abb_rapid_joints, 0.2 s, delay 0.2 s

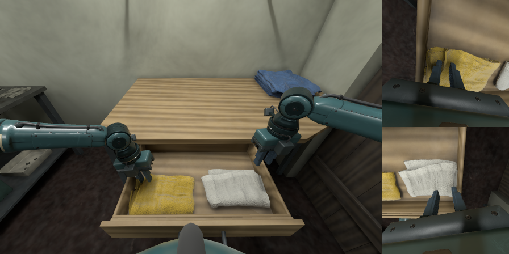R joints 87 58 -86 115 91 -90 46, 412 -231 812, 0 5 -100, 19 -98 -5, 29. L joints 95 47 -116 111 91 -60 62, 413 167 709, -1 -17 -98, 1 -98 17, 19. Torso joints 241. Base. Head 0 38. Camera 116 0 1181, 79 0 -62, 0 -100 0
T_ROB_R: MoveAbsJ [87.1,57.9,-85.6,114.9,90.9,-90.1,45.9], vmax, fine, tool0;
T_ROB_R: g_MoveTo 29.0;
T_ROB_L: MoveAbsJ [95.0,47.2,-115.6,110.9,90.8,-59.6,61.7], vmax, fine, tool0;
T_ROB_L: g_MoveTo 18.8;
Set_torso [240.5];
Set_base [0.0,0.0,0.0];
Set_head [0.1,38.0];

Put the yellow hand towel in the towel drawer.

T_ROB_L: MoveAbsJ [98.7,47.6,-114.5,113.4,91.9,-64.5,64.3], vmax, fine, tool0;
T_ROB_L: g_MoveTo 21.8;
